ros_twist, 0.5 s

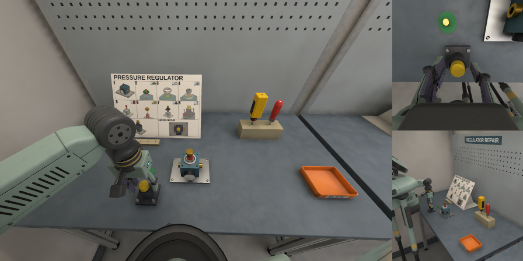R 473 68 71, 0 1 -100, -35 -94 0, 56. Base. Camera 235 -26 484, 70 -24 -67, -32 -95 0

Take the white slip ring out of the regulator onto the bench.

twist: {linear: {x: 0.015, y: -0.054, z: 0.118}, angular: {x: -0.01, y: 0.00, z: 0.00}}
gripper: {position: 0.060}
cmd_vel: {linear: {x: 0.000, y: 0.000}, angular: {z: 0.000}}
